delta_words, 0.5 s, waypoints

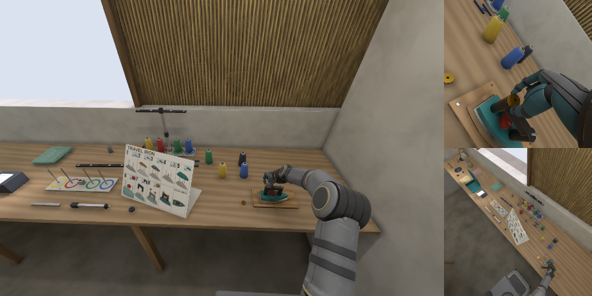R 239 676 592, 0 100 2, -22 -2 98, 8, tips 4 25 104, 19 54 105, 5 38 58. Base. Camera 1575, 0 59 81, 100 0 0

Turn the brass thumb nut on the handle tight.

R right 1 tipaway 0 close 8t510501499i494498499m500500499 B500500500
